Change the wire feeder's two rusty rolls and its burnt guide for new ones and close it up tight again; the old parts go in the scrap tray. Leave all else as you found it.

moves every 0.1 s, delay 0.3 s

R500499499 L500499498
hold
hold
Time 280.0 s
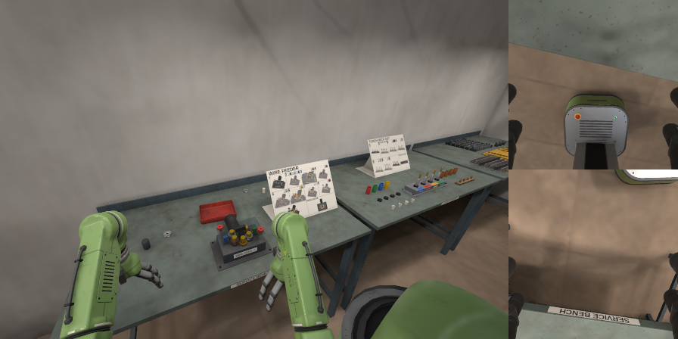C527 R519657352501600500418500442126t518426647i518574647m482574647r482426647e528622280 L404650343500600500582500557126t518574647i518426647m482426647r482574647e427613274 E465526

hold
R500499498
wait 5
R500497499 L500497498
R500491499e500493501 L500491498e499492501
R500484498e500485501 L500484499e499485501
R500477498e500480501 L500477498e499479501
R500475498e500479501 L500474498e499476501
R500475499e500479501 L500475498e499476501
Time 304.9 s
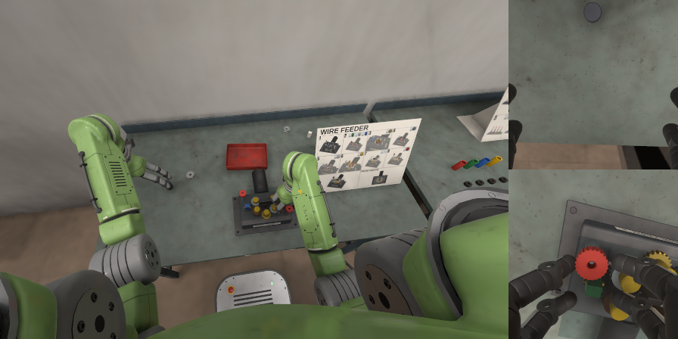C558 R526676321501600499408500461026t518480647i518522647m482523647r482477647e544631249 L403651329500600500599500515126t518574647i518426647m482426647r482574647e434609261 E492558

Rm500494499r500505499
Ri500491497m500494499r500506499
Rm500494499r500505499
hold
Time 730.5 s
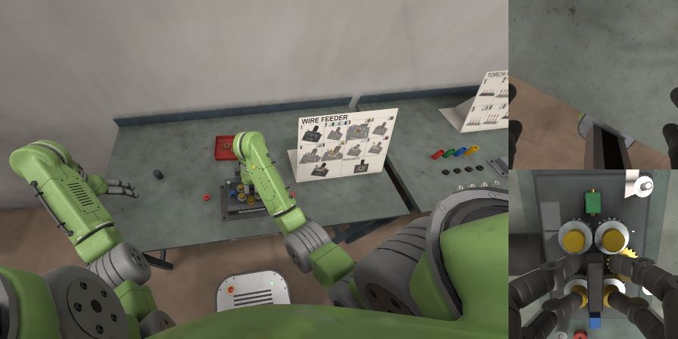C558 R492676340500600501516501401028t519479646i518523646m482523646r482480646e530632275 L377656312500600500579500561126t518574647i518426647m482426647r482574647e427614257 E492558

Rr500499500
Rm500500501
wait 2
R501495500e498503503
R502489500
R507486500500495500500
R513487500500490500500
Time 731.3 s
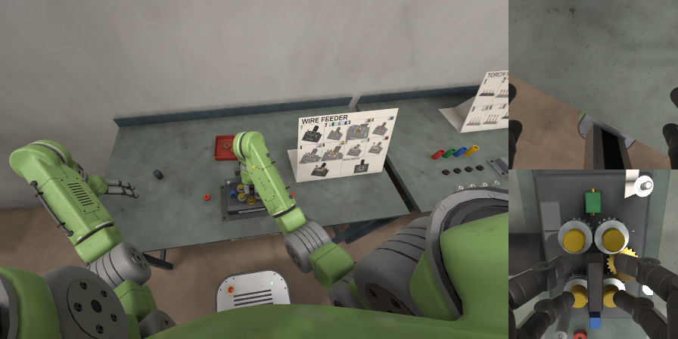C558 R492676340500600501516501401035t519474647i518526646m482526647r482474647e530632275 L377656312500600500579500561126t518574647i518426647m482426647r482574647e427614257 E492558

R517492499500486500500
R520495500500484499500
R523498500500484499500
R526499500500484500500
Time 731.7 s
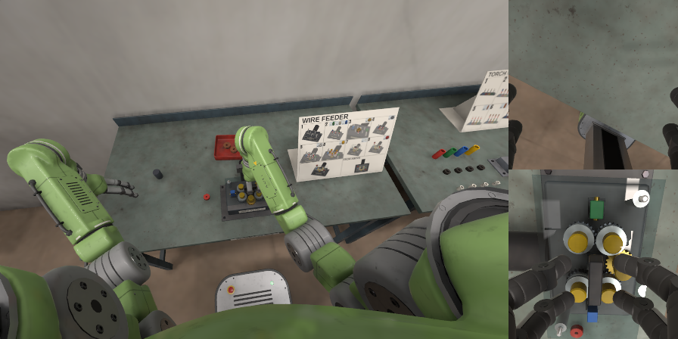C558 R494671341500600501523501403035t519474647i518525646m482526647r482474647e530630275 L377655312500600500579500561126t518574647i518426647m482426647r482574647e428613257 E492558

R526501499500484500500
R525503498500484500500
R525504499500484500500
R526503500500483500500
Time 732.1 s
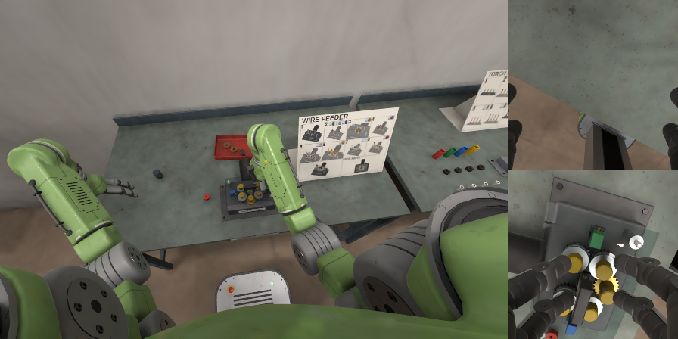C558 R504669341500600501545501411035t519474647i518525646m482526647r482474647e534629273 L377655312500600500579500561126t518574647i518426647m482426647r482574647e427613257 E492558

R525502500500483499500
R525502499500484499500
R525503499500484500500
R525504499500484500500
